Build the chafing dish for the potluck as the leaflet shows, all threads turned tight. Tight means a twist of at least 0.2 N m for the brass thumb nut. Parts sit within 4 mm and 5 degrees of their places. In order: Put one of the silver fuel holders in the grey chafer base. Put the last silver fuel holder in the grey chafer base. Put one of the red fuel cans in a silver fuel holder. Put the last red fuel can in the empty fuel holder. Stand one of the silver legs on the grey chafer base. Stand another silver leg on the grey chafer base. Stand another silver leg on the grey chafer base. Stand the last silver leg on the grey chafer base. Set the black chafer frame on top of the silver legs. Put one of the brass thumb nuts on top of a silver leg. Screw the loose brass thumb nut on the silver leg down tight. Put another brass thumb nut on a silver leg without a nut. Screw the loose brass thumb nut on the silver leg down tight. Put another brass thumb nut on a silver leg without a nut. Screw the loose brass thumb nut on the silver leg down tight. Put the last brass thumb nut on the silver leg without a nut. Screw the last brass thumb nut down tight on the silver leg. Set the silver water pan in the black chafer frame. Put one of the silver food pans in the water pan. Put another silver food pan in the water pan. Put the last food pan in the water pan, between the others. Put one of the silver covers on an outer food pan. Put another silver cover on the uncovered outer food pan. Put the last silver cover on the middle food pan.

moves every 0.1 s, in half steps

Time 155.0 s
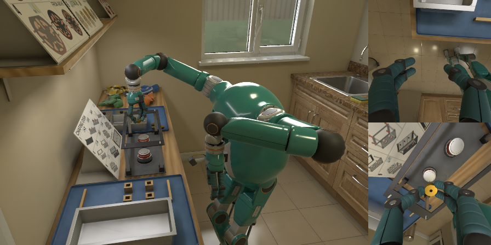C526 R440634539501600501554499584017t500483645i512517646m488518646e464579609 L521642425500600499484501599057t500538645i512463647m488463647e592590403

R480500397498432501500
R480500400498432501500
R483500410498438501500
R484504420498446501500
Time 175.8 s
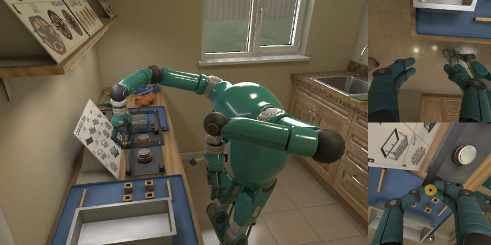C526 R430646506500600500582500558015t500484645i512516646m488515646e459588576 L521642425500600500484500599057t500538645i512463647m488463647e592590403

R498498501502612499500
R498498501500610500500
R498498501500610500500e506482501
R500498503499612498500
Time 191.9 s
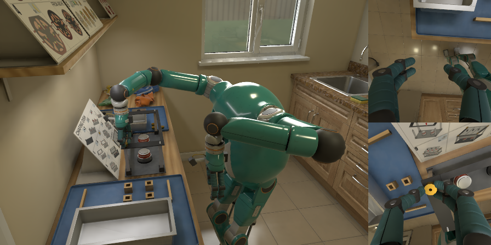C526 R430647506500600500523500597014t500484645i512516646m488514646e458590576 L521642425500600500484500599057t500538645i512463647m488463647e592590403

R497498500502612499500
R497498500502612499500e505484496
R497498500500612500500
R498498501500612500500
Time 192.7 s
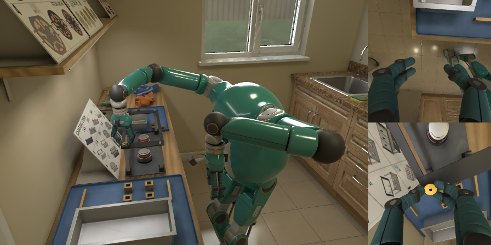C526 R430647507500600500596500471014t500484645i512516646m488514646e459585575 L521642425500600500484500599057t500538645i512463647m488463647e592590403

R500498503500584500500t500520490i500483493m500486494
R501498502500574500500
R501498502500566500500t500520491
R501498502500558500500e506486498
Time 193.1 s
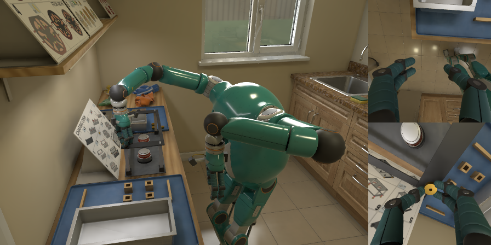C526 R430647507500600500565500424015t500484645i512516646m488514646e460583576 L521642425500600500484500599057t500538645i512463647m488463647e592590403

R500498500500554500500
R500498500500548500500
R501500502500542500500
R501498502500538500500
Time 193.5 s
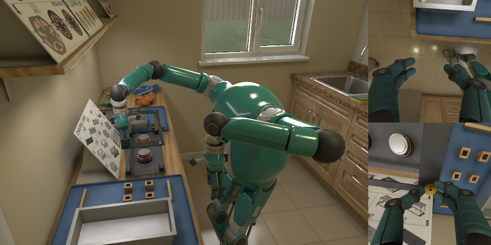C526 R430647507500600500534500406015t500483645i512516646m488514646e461581575 L521642425500600500484500599057t500538645i512463647m488463647e592590403

R500498500499536498500
R500498500499536498500
R500498500500536500500
R502498499500534500500
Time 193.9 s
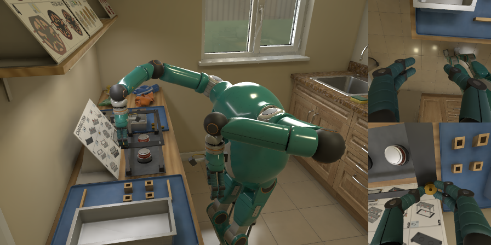C526 R430647508500600500507500400015t500483645i512516646m488514646e461581575 L521642425500600500484500599057t500538645i512463647m488463647e592590403

R502498499500532500500
R500498500500520500500t500522490i500482493m500485494
Rt500525488i500480491m500482492
Rt500527486i500477490m500480491
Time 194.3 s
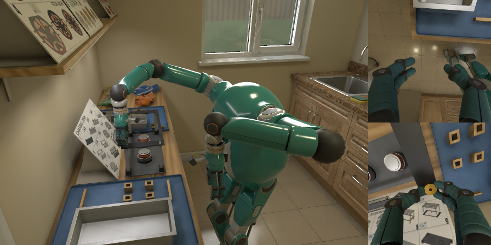C526 R430647508500600500492500400014t500484645i512516646m488514646e461580575 L521642425500600500484500599057t500538645i512463647m488463647e592590403

Rt500528484i500476489m500479490
Rt500522489i500482492m500484493
R502498499t500508497i500494498m500495498
R502498496t500499500i500501500m500501500
Rt500498500i500502500m500502500
R503500497500492500500t500497500i500504500m500503500
R502500499500456500500t500497500i500505500m500504500
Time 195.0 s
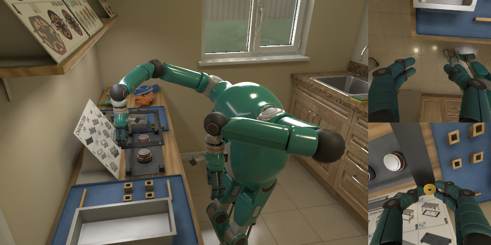C526 R430646507500600500494500400021t500480646i512518647m488516646e461580575 L521642425500600500484500599057t500538645i512463647m488463647e592590403

R500500500500418500500t500496500m500506500
R498500501500402500500t500496500i500503500
R498500501501398502500m500504500
R499502498501396502500t500499500
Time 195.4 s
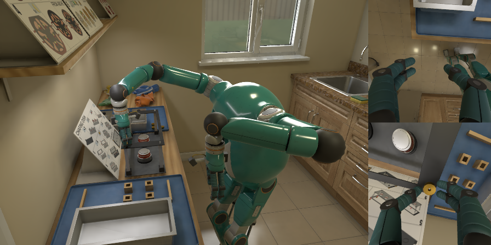C526 R430646507500600500558500419030t500475646i512523647m488522646e460583575 L521642425500600500484500599057t500538645i512463647m488463647e592590403

R499500498500396500500t500501500
R500500500500396500500
R500500500498402501500
R500500500498438501500
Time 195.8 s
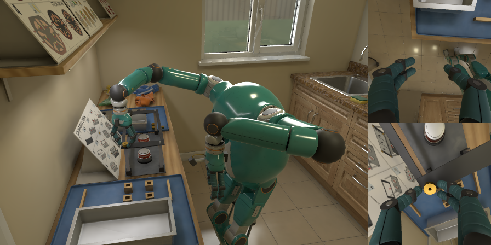C526 R430646507500600500598500482030t500476646i512523647m488523646e459586576 L521642425500600500484500599057t500538645i512463647m488463647e592590403

hold
hold
hold
R500500503t500505500i500495500m500496500
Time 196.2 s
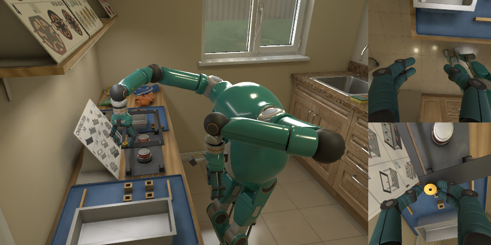C526 R430647507500600500600500491029t500476646i512523647m488523646e459586576 L521642425500600500484500599057t500538645i512463647m488463647e592590403

R498500504
R498500504500502500500t500505500i500495500m500496500
Rt500505500i500495500m500496500
R500500500500502500500t500505500i500495500m500501500
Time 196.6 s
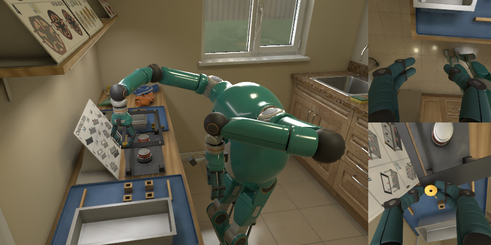C526 R430647508500600500600500490019t500482646i512518647m488519647e459586577 L521642425500600500484500599057t500538645i512463647m488463647e592590403

Rt500501500i500499500m500500501
R500500500500502500500t500511495i500492496m500491497
Rt500521489i500483492m500482493
R500500500500502500500t500523488i500481492m500481492
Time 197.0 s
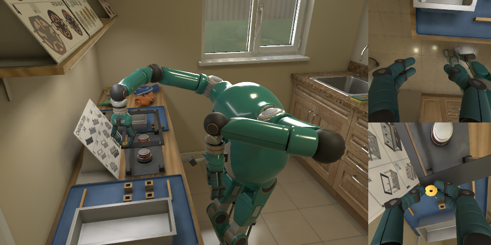C526 R430647508500600500599500489016t500484645i512516646m488518646e459586577 L521642425500600500484500599057t500538645i512463647m488463647e592590403

R500498500500504500500t500521490i500483493m500483493e503492497
R500498500500512500500m500483493
R500498500500522500500t500523488i500481492m500480492
R500498500500530500500t500526486i500479491m500478491
